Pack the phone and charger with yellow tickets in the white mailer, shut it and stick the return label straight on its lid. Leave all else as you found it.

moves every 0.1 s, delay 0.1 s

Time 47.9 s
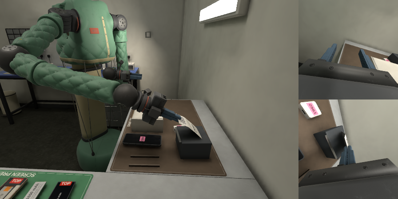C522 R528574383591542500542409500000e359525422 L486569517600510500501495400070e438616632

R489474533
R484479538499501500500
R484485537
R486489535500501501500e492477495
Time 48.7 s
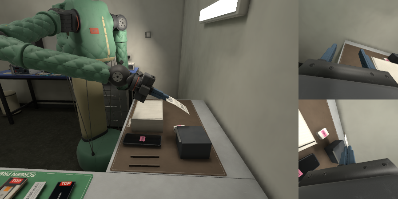C522 R516564408590543497543410499000e345510417 L486569517600510500501495400070e438616632

R469515548
R467516549500501500500
R466514552500501500500e468534517
R466510552500501500500e469528517
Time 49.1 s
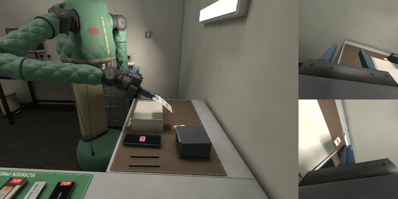C522 R503570427590543495543410498000e330527423 L486569517600510500501495400070e438616632

R471505546500501500500e474523515
R481501532500501500500e484519512
R491501516e493511507
R498499505e499503502
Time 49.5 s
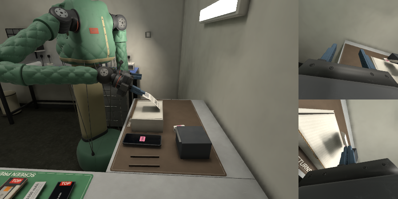C522 R492573443590543494543410498000e319537430 L486569517600510500501495400070e438616632

Re501499499
hold
hold
hold
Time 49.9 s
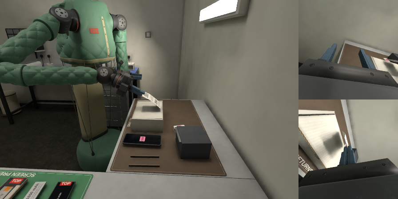C522 R492573443590543494543410497000e318538430 L486569517600510500501495400070e438616631

R499499502
hold
hold
hold
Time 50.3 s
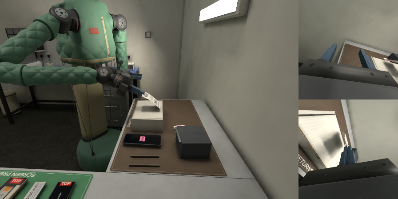C522 R492573443590543494543410498000e318538431 L486569517600510500501495400070e438616631

R500506501500500499500
R500514501e499520510
R497519501e496526515
R494518501500501500500e494524515
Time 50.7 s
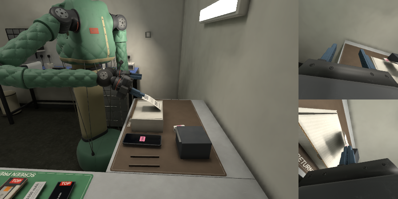C522 R492577443591542494542409497000e318542432 L486569517600510500501495400070e438616631

R492517502e493520514
R492518503e493520514
R493518502e494516512
R495516501500500500513e496514510
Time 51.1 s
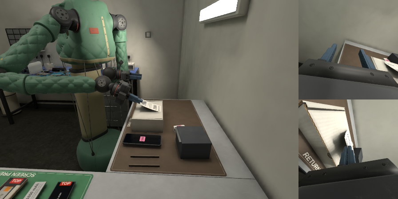C522 R489585444590542493542409497000e314551439 L486569517600510500501495400070e438616632

R497509501
hold
R500498502
hold
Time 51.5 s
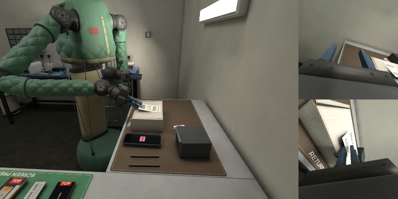C522 R488589443591542493542409497013e313555442 L486569517600510500501495400070e438616631

hold
hold
hold
R490498502e492501503
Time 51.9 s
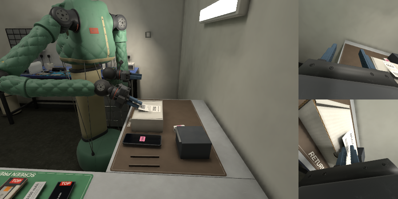C522 R488589444590542493542409497013e313555442 L486569517600510500501495400070e438616631

R482496502500500502493e485499505
R482491503500500509500
R491486502501500517487
R507491500501500525500e535489481
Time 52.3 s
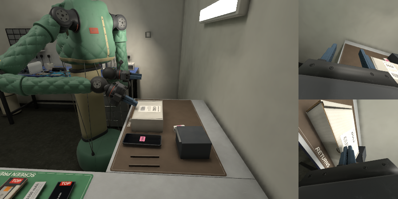C522 R482587444587549493549413497000e309553442 L486569517600509500501495400070e438616631

R520498500502500527500e554502485
R521509502502499522500
R513516501501500513500
R504516502500500506500
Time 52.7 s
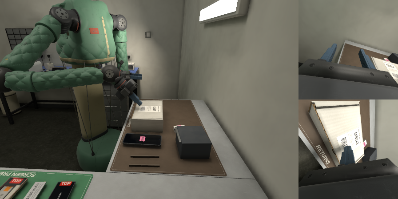C522 R488588443566575495574433495000e325551436 L486569517600510500501495400070e438616631

R499508502
R498503501
R500500501
R502494501
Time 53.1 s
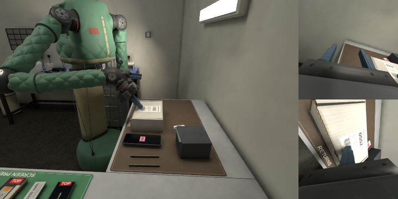C522 R489592443564576495576435495000e328553436 L486569517600510500501495400070e438616631

R506488501
R519488500
R529494500
R523503500
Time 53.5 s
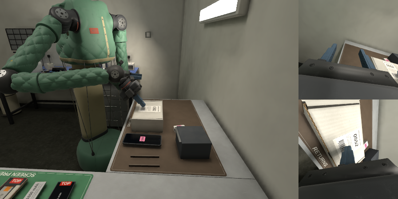C522 R494589443564576495576436495000e332553436 L486569517600510500501495400070e438616631

R511510501
R501508501e503501501
R500501502
R501493501
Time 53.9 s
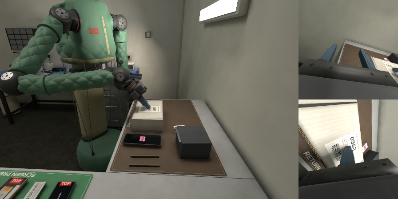C522 R498592443564576495576435495000e338556437 L486569517600510500501495400070e438616631

R505487501
R518487500
R528494500
R524503500
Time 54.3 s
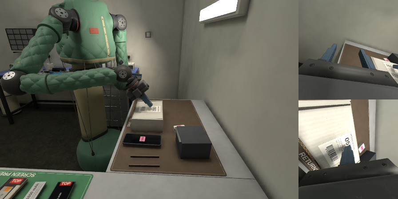C522 R503588443564576495576435495000e341555436 L486569517600510500501495400070e438616631

R511510500
R502507501
hold
hold
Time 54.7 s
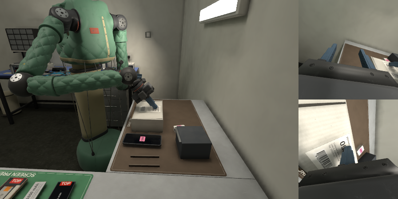C522 R508592442564576495576435495000e347557437 L486569517600510500501495400070e438616631

hold
R500499501
hold
R500496501500500500540
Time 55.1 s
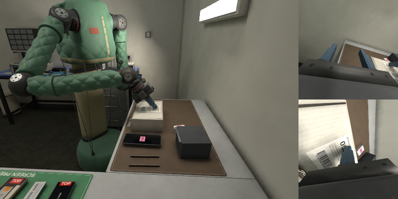C522 R508592442564576495576436495000e347557438 L486569517600510500501495400070e438616631

R498484497500500500540
R496468491500500500540e500485490
R491456476500500500540e495476485
R486453464500500500536e490472483
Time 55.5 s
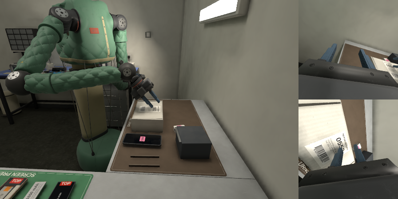C522 R507583439564576495576435495045e347555436 L486569517600510500501495400070e438616631

R481458454e485472485
R480462449e484474487
R479467446e485476489
R479471446e486477490
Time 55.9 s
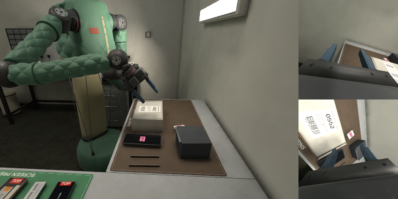C522 R499567419564576495576436495070e340543429 L486569517600510500501495400070e438616631

R481473453e489482493 L500499502
R486477467e494488495
R492485482
R497493494
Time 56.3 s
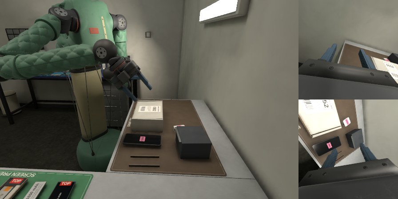C522 R492557401564576495576435495070e334535426 L486569517600510500501495400070e438616632

hold
hold
hold
hold
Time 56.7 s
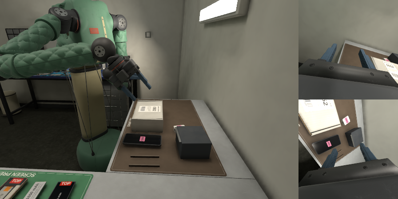C522 R492557400564576495576436495070e334534425 L486569517600510500501495400070e438616632

hold
hold
hold
hold
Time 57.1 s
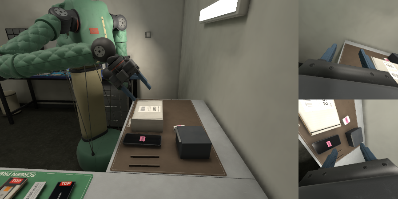C522 R492557400564576495576436495070e334534425 L486569517600510500501495400070e438616632

hold
R500498502
done
